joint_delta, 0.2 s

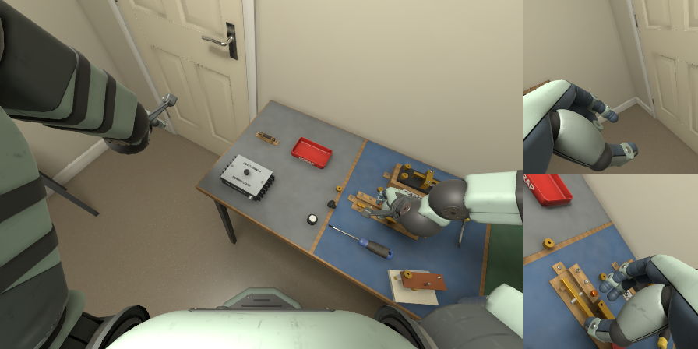R joints 133 56 9 136 35 47 -13, 383 -332 144, 1 0 -100, 93 -37 0, 30, tips 12 18 104, 20 60 105, 5 61 105, -8 34 55. L joints 151 -7 -1 127 20 26 70, 540 261 330, 53 -19 -83, -56 -81 -18, 18, tips 13 -18 105, 13 -61 106, 6 -37 62, -9 -34 55. Torso joints 829. Base. Head 0 58. Camera 123 -2 745, 53 0 -85, 0 -100 0

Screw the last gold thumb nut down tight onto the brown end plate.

R516537487483441476362499t500500500i500500500m500500500r500500500 L500499501501501500501501t500500500i500499500m500500500r500500500 E499499
